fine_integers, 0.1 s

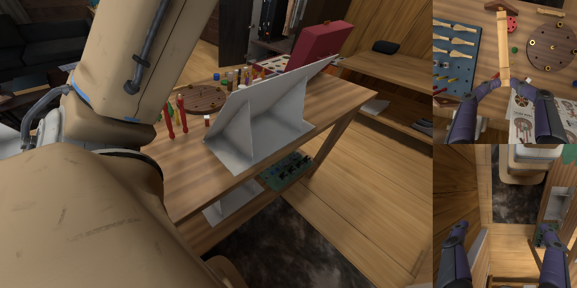R 367 -178 211, 0 0 -100, 0 100 0, 126, tips 0 -74 146, 0 74 147. L 253 557 273, -9 26 -96, 97 24 -2, 11, tips 0 15 145, 0 -13 144. Base. Head 55 45. Camera 86 67 444, 40 58 -71, 82 -57 0
36671,-17768,21074,-16,-31382,14,12610,0,-7441,14611,0,7366,14673,25255,55738,27289,-17932,-22819,-2223,1143,0,1530,14453,0,-1273,14430,0,0,0,9610,7863

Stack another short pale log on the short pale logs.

36649,-17769,21082,-10,-31385,9,12610,0,-7436,14613,0,7361,14675,24151,55050,27303,-20136,-20324,-2883,6,0,-741,13264,0,1838,12618,-2,-3,-2,9602,7863
